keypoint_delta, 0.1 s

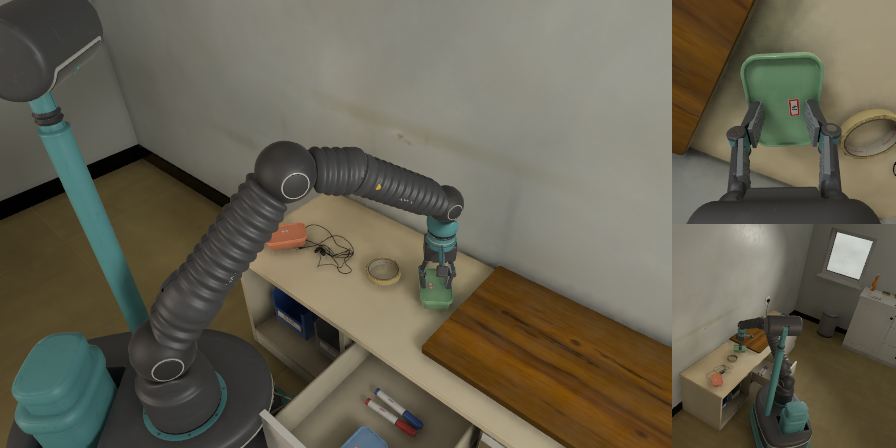R 207 836 842, 0 100 0, -100 0 9, 47. Camera 1282, -3 61 79, 100 4 0

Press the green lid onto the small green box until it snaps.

R500517500494500499503499498
